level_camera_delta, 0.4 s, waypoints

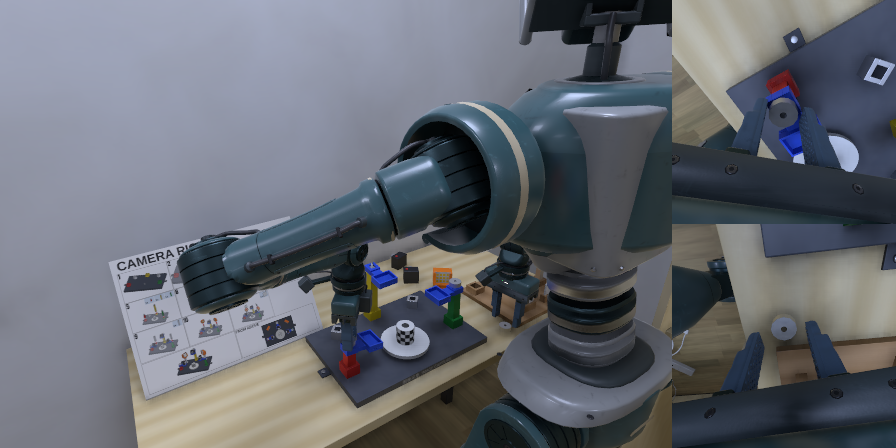R 374 621 809, 0 100 0, -60 0 80, 44. L -4 558 679, -3 100 -1, 22 2 98, 34. Base. Camera 662, -2 40 92, 100 6 0

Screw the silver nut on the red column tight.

R500500500500501500500 L500500500498599499488 B500500500
